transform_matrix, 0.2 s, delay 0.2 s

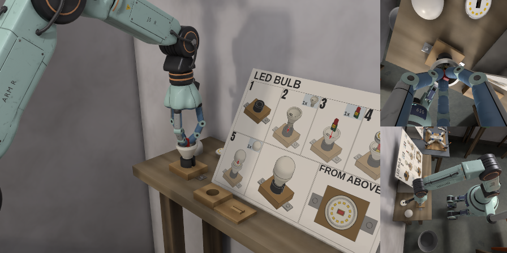R 502 87 93, 0 -2 -100, 3 -100 2, 5, tips 0 -9 145, 11 6 146, -9 5 146. Camera -76 -723 520, 55 75 -37, 79 -61 -5
matrix: 0.999 0.034 0.000 0.502 0.034 -0.999 -0.018 0.087 -0.001 0.018 -1.000 0.093; gripper: 0.005; thumb: 0.000 -0.009 0.145; index: 0.011 0.006 0.146; middle: -0.009 0.005 0.146

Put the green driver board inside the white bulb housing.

matrix: 0.999 0.047 0.008 0.501 0.047 -0.999 -0.022 0.087 0.007 0.022 -1.000 0.103; gripper: 0.056; thumb: 0.000 -0.039 0.147; index: 0.037 0.021 0.146; middle: -0.036 0.021 0.146
